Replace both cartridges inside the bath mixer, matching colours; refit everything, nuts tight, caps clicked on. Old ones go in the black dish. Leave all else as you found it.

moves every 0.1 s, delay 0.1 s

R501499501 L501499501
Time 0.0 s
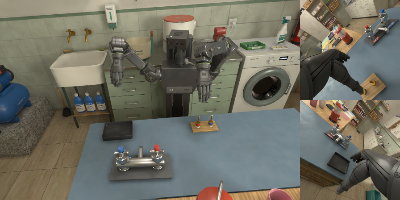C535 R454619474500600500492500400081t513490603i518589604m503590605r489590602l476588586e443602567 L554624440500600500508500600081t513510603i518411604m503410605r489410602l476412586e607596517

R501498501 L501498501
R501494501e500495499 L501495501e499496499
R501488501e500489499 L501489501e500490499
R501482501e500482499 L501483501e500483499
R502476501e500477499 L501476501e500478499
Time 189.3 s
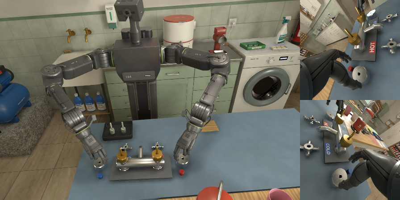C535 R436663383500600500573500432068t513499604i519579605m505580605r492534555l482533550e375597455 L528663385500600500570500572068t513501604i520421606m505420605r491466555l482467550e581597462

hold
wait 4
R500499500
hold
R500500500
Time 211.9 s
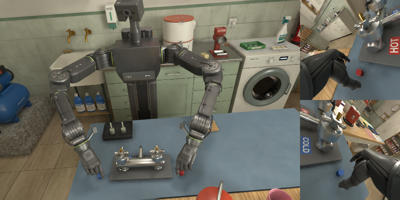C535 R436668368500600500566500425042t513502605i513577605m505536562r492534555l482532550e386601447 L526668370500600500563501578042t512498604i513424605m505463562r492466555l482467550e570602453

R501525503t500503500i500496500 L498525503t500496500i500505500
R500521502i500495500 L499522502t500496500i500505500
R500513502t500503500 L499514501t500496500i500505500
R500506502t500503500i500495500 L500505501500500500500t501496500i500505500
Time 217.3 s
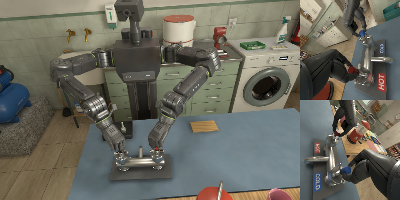C535 R462644378500600500572500431010t513521604i513549605m505538555r492536549l482535544e393586445 L499644379500600500570500572009t514478604i513450606m505462552r491464547l482465543e563584451

R500502502 L500502501
R500504502 L500504502
R500505502 L500505502
R500505501 L500505502t501486496
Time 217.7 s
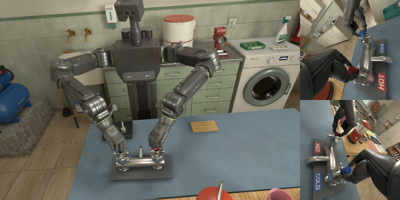C535 R462646378500600500572500431010t513521604i513549605m505538555r492536549l482535544e393586445 L499646379500600500570500572009t515477604i513450606m505462552r491464547l482465542e563585451

hold
hold
hold
hold
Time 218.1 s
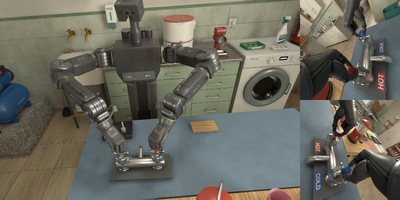C535 R462646378500600500572500431010t513521604i513549605m505538555r492536549l482535544e393587445 L499646379500600500570500572009t514477604i513450606m505462552r491464547l482465542e563585451

hold
R500500502t500504499i500496499 L499500501t501490497i501511496
Rt500501500i500498500 Lt500497499i500504499
Rt500499500i500501500 Lt500501500i500499500
R500497501t500498500 L500497501i500498500
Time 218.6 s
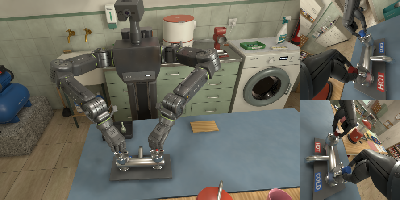C535 R462647378500600500572500431011t513521604i513550606m505538555r492536549l482535544e393587445 L499647379500600500570500572010t513479604i513450606m505462552r491464547l482465542e563586451

R500490501t500498500i500502500 L500490501t500501500i500498500
R500483501500500501500t500497500i500502500 L500483501t500502500i500498500
R502482500t500495500i500507500m500500501r500500501l500500501 L499481500t500505500i500493500m500500501r500501501l500500501
R504485498t500497500i499508500m500500502r500498503l500500502 L496485498t500505500i500492500m500503503
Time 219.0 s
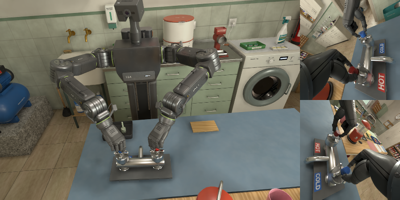C535 R462644378500600500572500431014t513519604i513552606m505538555r492536549l482535544e393586445 L499644379500600500570500572013t513480604i513447606m505462552r491464547l482465542e563585451

R508492494t500501500r500499504l500500502 L493492493t500502500m500502507r500501505l500501503
R510497490m500498504r500499504l500499503e516502493 L490498490t500499500m500501507r500501504l501502505
R509501491r500499502e515504493 L491503491m500500505
R506504495i500501500m500499503r500500502l500499502e511503495 L494506494m500499503r500500504l500500502
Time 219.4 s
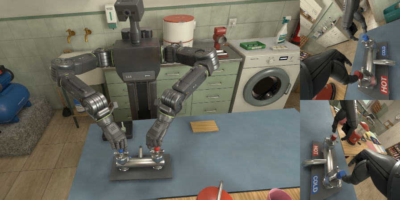C535 R465641375499600500572501431018t513517604i512560606m505536559r492534554l482534548e397585444 L497641377500600500570500572019t513483604i513439606m505464559r492466551l482467547e559585450

R503507499m500500502l500499502 L497509499t499499500m500499502r500500504l500500501
R501509501r500500501l500500501 L499511501l500501502
R500511501m500501501l500500501 L500513502e497504498
R500515500m500501501 L501515500l500500501e497505498
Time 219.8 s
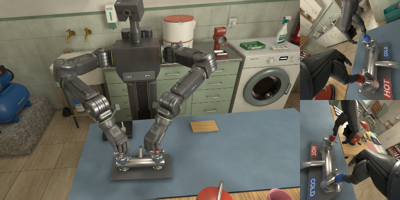C535 R466642375499600500572500431018t512518604i512561606m505536561r492534555l482533549e398586443 L496642376500600500570500572018t512482604i513439606m505463562r492466555l482467549e558586449

R500516499 L501515499e498505498
hold
Rt503498501 Lt502501501
Rt504497502
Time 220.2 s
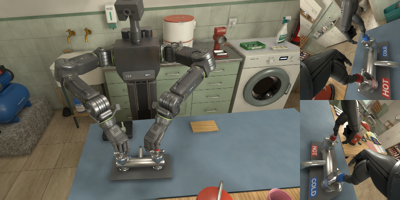C535 R466643375499600500572500431017t510520603i512561606m505537562r492534555l482533550e399586443 L496643376500600500569500572017t511481604i513439606m505463562r492466555l482467550e557586449

hold
Rt505497502 Lt503502502
R500511498t505490502i500505500 L501511497t503508502i499495500
R500506498t506483501i500511500 L501505497t504516501i500489499
R500500498t507474500i500515500 L501499498t504524500i500485499
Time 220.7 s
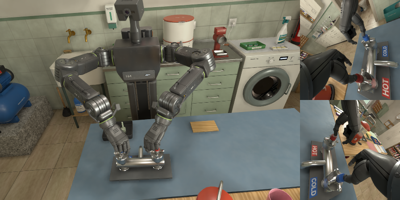C535 R466643375499600500572501431021t511518604i512566606m505537562r492534555l482533550e399586443 L496643376501600500570499572021t512482604i513434606m505463562r492466555l482467550e557586448

R499494500t507469498i500514499 L501493500t503529499i500486500
R494483507t505469496 L506483507t502528497
R487469516t500486497 L513469516t500512497i500497500
R477462526t496505501i500501500e471479518 L522462527t498495500
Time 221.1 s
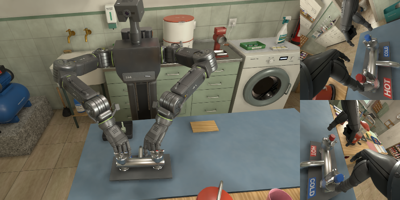C535 R465639375499600500572501431059t517487602i512580605m505537562r492534555l482533550e396584445 L497639376500600500569500572057t516511603i513420606m505463562r492466555l482467550e560583450

R468463535t495511502e462478525 L532464535t497490502
R462470539t496510502e457482530 L537470538
R461477539 L539477539
R464483536 L535483536e536492532
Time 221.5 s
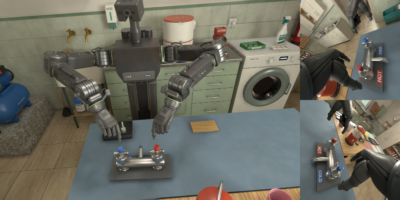C535 R453628387500600499572500431048t512498604i512580605m505537562r492534555l482533550e382577454 L508628388500600499569501572048t513502605i513421605m505463562r492466555l482467550e573577461

R469487531t500501500 L530487531t500499500
R476491524 L524491524
R483494517 L517494517
R490497510501500500500 L510497510
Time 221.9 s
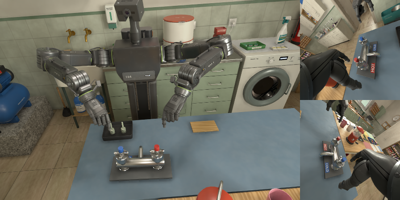C535 R444624395500600499572500431047t512499604i512580605m505537562r492534555l482533550e373577462 L517624397500600499569501572047t513501605i513421605m505463562r492466555l482467550e582576469

L505499506
hold
hold
hold
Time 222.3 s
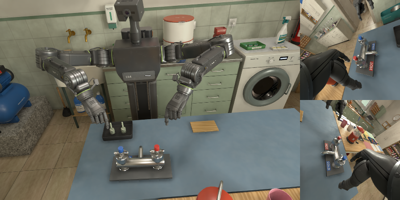C535 R443624396500600500572500431047t512499604i512580605m505537562r492534555l482533550e371577463 L518624398500600500569500572047t513501605i513421605m505463562r492466555l482467550e583576471

R500499502
hold
hold
hold
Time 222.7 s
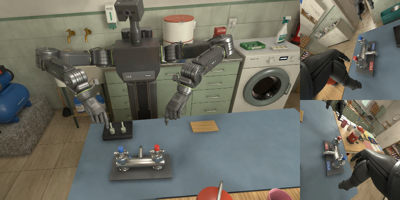C535 R443624396500600500572500431047t512499604i512580605m505537562r492534555l482533550e371577463 L518624398500600500570500572047t513501605i513421605m505463562r492466555l482467550e583576471

R500500501
hold
hold
hold
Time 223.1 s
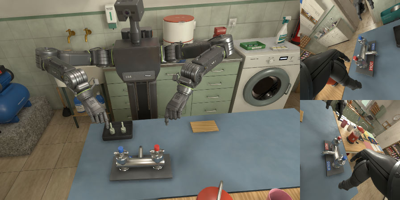C535 R443624396500600500572500431047t512499604i512580605m505537562r492534555l482533550e371577463 L518624398500600500570500572047t513501605i513421605m505463562r492466555l482467550e583576471

done
